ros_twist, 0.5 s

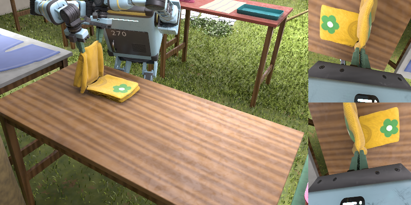R 477 -134 246, -25 7 -97, 26 96 0, 3. L 333 -94 250, 25 -7 -97, -27 -96 0, 5. Base. Camera 1840 501 881, -83 -15 -54, -20 98 3

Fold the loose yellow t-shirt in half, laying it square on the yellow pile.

right_twist: {linear: {x: 0.013, y: 0.047, z: -0.016}, angular: {x: 0.00, y: 0.00, z: 0.00}}
right_gripper: {position: 0.000}
left_twist: {linear: {x: 0.011, y: 0.046, z: -0.016}, angular: {x: 0.00, y: 0.00, z: 0.00}}
left_gripper: {position: 0.000}
cmd_vel: {linear: {x: 0.000, y: 0.000}, angular: {z: 0.000}}
